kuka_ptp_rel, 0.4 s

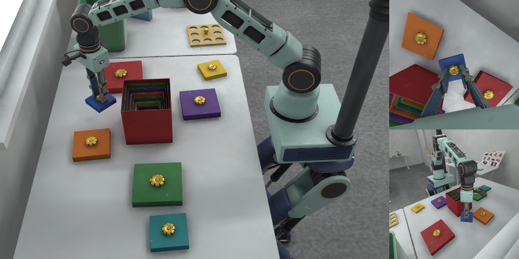R joints 14 49 6 64 -5 67 -53, 648 -127 908, 0 -1 -100, 70 -71 1, 29. Torso joints 305. Base. Camera 385 997 1857, -3 -70 -71, -100 5 0

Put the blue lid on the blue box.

PTP_REL {A1 -0.22, A2 -6.68, A3 -0.10, A4 -1.45, A5 1.08, A6 8.15, A7 2.71}
GRIP(29.1)
